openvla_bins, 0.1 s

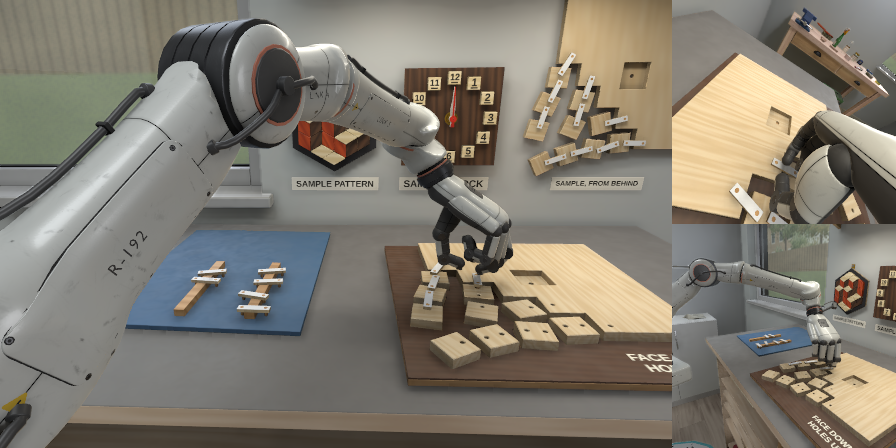R 251 91 787, -4 94 35, 96 13 -25, 5, tips 24 49 155, 24 89 161, 9 62 105, -14 57 94, -30 55 85. Base. Camera 389, -1 -95 -32

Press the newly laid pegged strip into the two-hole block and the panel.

127 131 122 128 128 128 7 128 128 128 128 126 126 128 128 128 128 128 128 128 128 128 128 128 128
